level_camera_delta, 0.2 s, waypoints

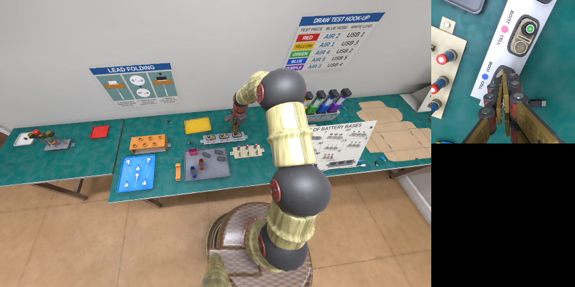R 130 852 594, 0 100 0, -54 0 84, 0. Base. Camera 930, 0 86 51, 100 0 0

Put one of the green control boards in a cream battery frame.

R506471467501468500514 B500500500
